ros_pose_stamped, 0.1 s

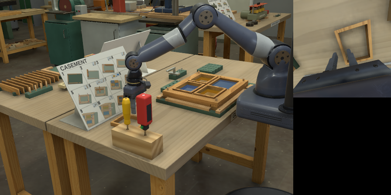R 523 399 52, 0 0 -100, -8 100 0, 32. Base. Camera -335 1410 642, 57 -73 -38, -80 -60 -4
pose: {position: {x: 0.5227, y: 0.3989, z: 0.0523}, orientation: {x: -0.040, y: 0.999, z: -0.002, w: 0.001}}
gripper: {position: 0.0320}
base: {forward: 0.0000, left: 0.0000, turn_left: 0.000}

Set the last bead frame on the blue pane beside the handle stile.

pose: {position: {x: 0.5224, y: 0.3983, z: 0.0478}, orientation: {x: -0.040, y: 0.999, z: 0.000, w: 0.000}}
base: {forward: 0.0000, left: -0.0001, turn_left: 0.000}
